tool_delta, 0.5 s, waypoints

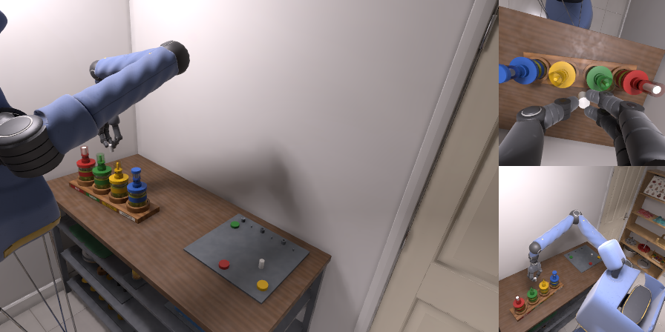R -618 643 1443, -2 100 2, -88 -3 48, 9, tips 0 -16 176, 15 15 178, -15 15 177. Base. Camera 951, 4 44 90, 99 -10 0

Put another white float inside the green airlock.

R519561512499500500491t500504498i500495498m500498499 B500500500
